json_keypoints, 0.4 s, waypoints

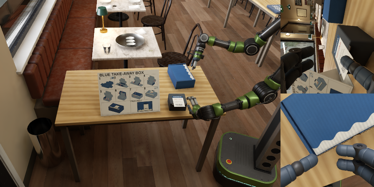R 629 -100 154, 15 5 -99, 10 -99 -4, 25, tips 0 -22 130, 12 21 131, -12 20 131. L 582 288 133, 56 -81 -18, -10 15 -98, 42, tips 0 30 146, 12 -29 147, -12 -29 147. Base. Camera 535 1487 1173, 24 -73 -65, -94 -34 3
{"right": {"points": [611.0, -105.8, 272.1, 626.8, -77.0, 154.5, 631.1, -122.0, 152.8], "thumb": [0.0, -21.9, 129.5], "index": [11.5, 20.6, 130.9], "middle": [-11.5, 20.4, 130.7]}, "left": {"points": [514.8, 385.0, 154.4, 578.5, 292.1, 102.7, 584.7, 283.1, 163.5], "thumb": [0.0, 30.0, 145.8], "index": [11.5, -28.5, 146.7], "middle": [-11.5, -29.1, 146.7]}, "base": [0.0, 0.0, 0.000]}

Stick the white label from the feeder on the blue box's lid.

{"right": {"points": [611.8, -105.6, 271.7, 627.4, -76.5, 154.0, 631.8, -121.8, 152.3], "thumb": [0.0, -21.6, 129.8], "index": [11.5, 20.5, 131.2], "middle": [-11.5, 20.5, 131.2]}, "left": {"points": [515.3, 385.2, 153.9, 579.0, 292.4, 102.2, 585.3, 283.4, 162.8], "thumb": [0.0, 29.9, 145.8], "index": [11.5, -28.4, 146.8], "middle": [-11.5, -29.4, 146.8]}, "base": [-11.3, 95.7, -0.109]}
